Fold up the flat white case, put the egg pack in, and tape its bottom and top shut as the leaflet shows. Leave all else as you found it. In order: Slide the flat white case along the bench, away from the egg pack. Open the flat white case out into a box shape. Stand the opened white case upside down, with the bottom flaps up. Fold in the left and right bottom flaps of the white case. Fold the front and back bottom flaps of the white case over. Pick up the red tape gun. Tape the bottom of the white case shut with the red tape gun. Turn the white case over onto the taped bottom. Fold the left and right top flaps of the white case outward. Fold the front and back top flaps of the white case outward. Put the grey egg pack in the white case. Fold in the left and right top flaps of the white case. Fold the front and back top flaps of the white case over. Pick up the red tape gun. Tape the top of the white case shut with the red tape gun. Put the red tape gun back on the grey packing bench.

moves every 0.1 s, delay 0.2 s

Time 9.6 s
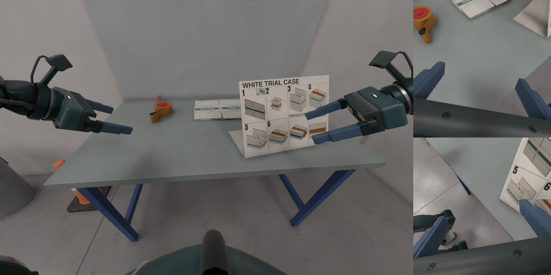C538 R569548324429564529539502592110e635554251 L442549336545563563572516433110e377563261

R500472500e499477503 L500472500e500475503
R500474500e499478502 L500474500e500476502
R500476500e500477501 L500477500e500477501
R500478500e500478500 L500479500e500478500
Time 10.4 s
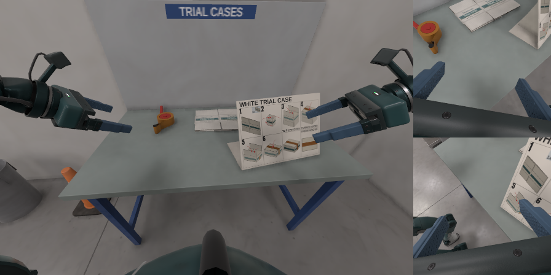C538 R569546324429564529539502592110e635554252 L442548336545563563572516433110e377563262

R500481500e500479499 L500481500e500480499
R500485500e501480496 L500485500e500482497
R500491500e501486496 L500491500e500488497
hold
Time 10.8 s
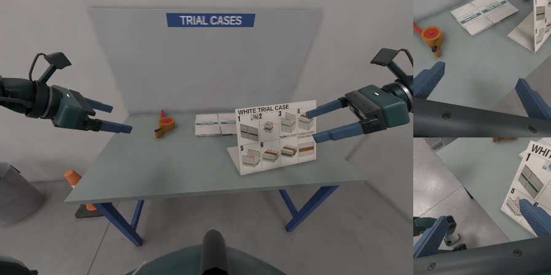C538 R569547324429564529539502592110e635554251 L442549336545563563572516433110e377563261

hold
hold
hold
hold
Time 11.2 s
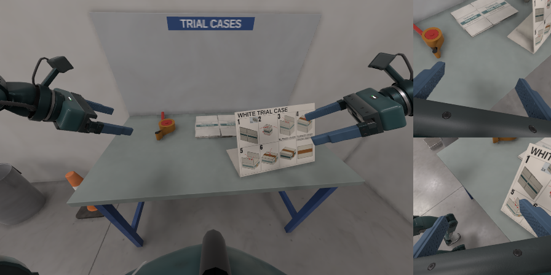C538 R569548324429564529539502592110e635554251 L442549336545563563572516433110e377563261

L509513514498497500460
L517527527496495500500
L521533533496494500500
L521533533496494500500
L520532532496494500500
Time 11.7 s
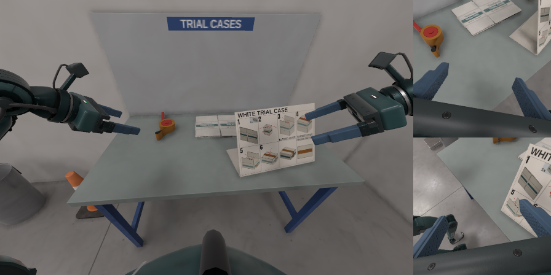C538 R569548324429564529539502592110e635554251 L447557343542566563575513436090e382567269

L520532532495494501500
L520533533495493501500
L520533532496493500500
L520532531496494500500
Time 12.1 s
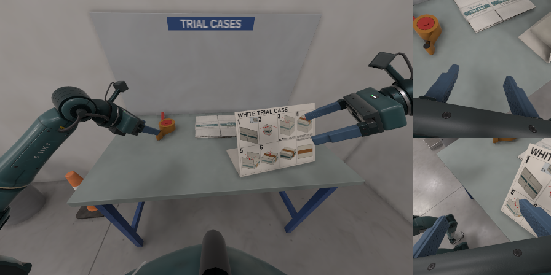C538 R569548324429564529539502592110e635554251 L455571358536570561581509442070e393574281

R500500500 L520531531496494500500
L519531531496494500500
L519532532496493500500
L520532532496493500500
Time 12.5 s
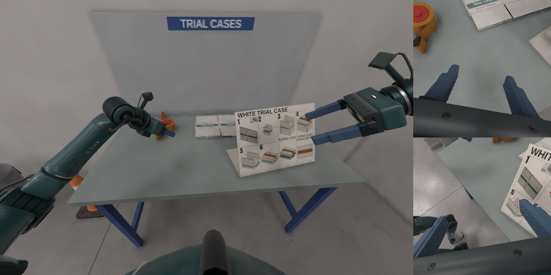C538 R569548324429564529539502592110e635554251 L464584371531574559586505449070e405579289

L520533532496494501500
L520532532496494501500
L520533532496493500500
L520532532496493500500
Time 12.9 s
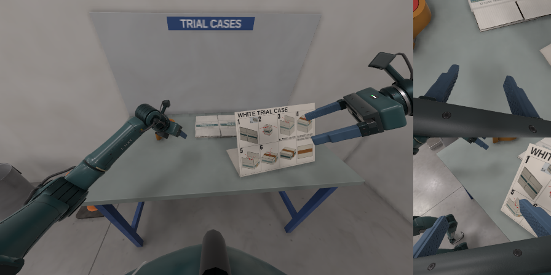C538 R569548324429564529539502592110e635554251 L472598386525579557590503457070e420580297

L518529529496494500500
L511518518
L504507506
hold
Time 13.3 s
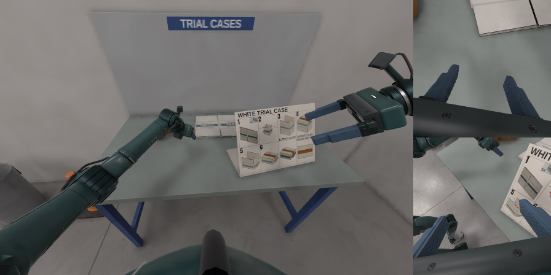C538 R569548324429564529539502592110e635554251 L480611398520582553594500465070e435577304

hold
B501500500
B507500497
B520501493
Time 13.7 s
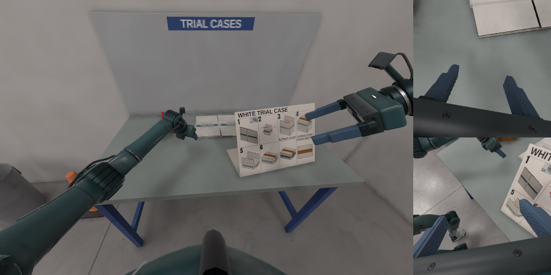C538 R569548324429564529539502592110e635554251 L481612399520582554594500465070e435577304

B534502488
B546502484
B554502480
B560502478
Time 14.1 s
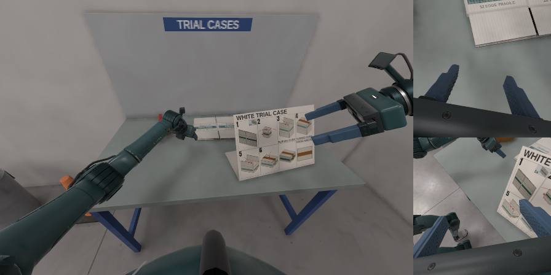C538 R569548324429564529539502592110e636554253 L481612399520582554594500466070e435577307

B562503478
B559503479
B552502481
B543501484
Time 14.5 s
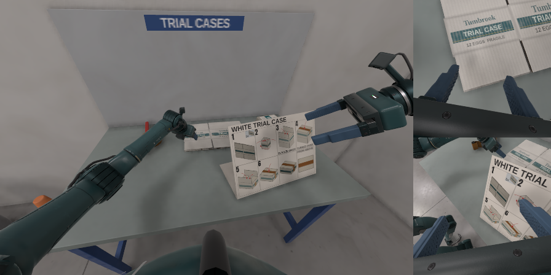C539 R569548324429564529539502592110e635554253 L481612399520582554594500466070e435577307

B531501488
B517501493
hold
hold
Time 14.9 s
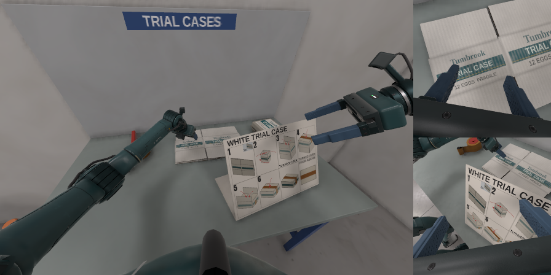C539 R569548324429564529539503592110e635554251 L481612399520582553594500466070e435577303

hold
hold
hold
hold
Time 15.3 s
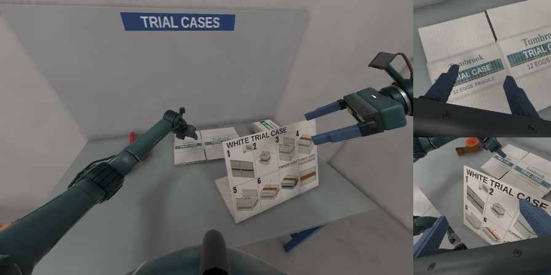C538 R569548324429564529539502592110e635554251 L481612399520582554594500465070e435577304

L500522500
L499543500
L499544499
L500530499
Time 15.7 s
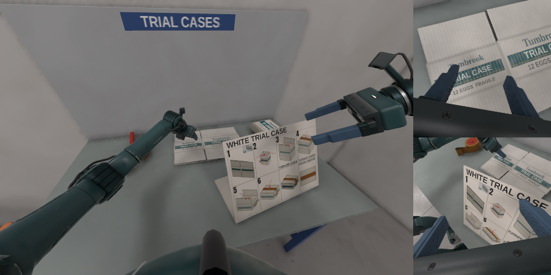C538 R569548324429564529539502592110e635554251 L481618399520582554594500466070e436580302

L500515499
L500506500
hold
hold
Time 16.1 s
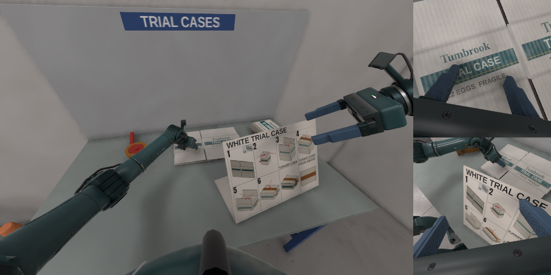C538 R569548324429564529539502592110e635554251 L480629399520582554594500466070e438582301

hold
L500502500
L500504500
L500505500
L500506498500498501500
L498506489500494501500
L497507479499490501500
L497507474499488501500
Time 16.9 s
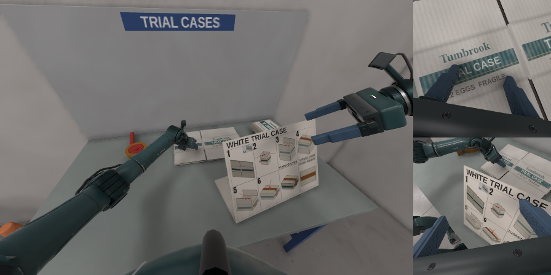C538 R569548324429564529539502592110e635554251 L481629399519581555595500468070e437583300

L497508475499487501500
L497508475499487501500
L497508474498487501500
L497507474498487502500
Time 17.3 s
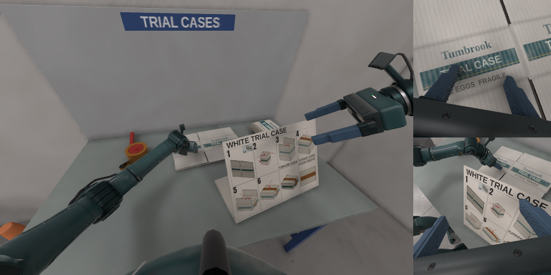C538 R569548324429564529539502592110e635554251 L480630389509581558599499485070e432590294

L498507475498487502500
L499508476498487502500
L499508476498487502500
L499508476498488502500
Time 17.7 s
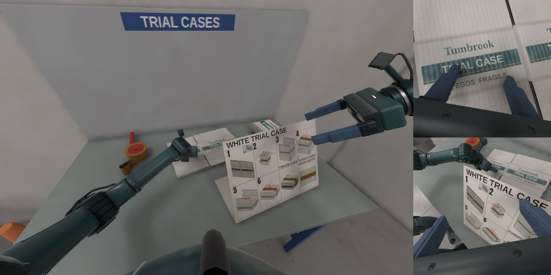C538 R569548324429564529539502592110e635554251 L479630379499581559600498505070e430593291

L499508477498488502500
L500508477497487502500
L500508478497488501500
L500508485497493501500
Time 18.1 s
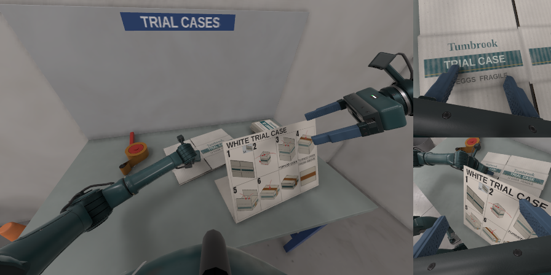C538 R569548324429564529539502592110e635554251 L480630372489581558598498521070e427590293

hold
L499507496
hold
hold
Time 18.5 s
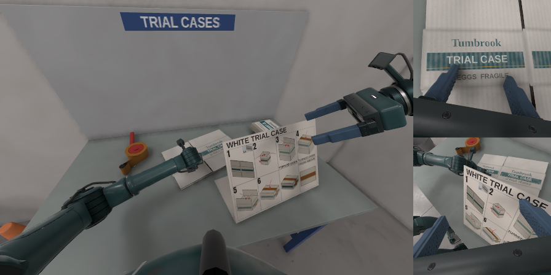C538 R569548324429564529539502592110e635554251 L480630366483581556595498532070e428589293

L499507497498500500500
L498508496499499498500
L498507492499495498500
L497507488498490500500
L498507487498487500500
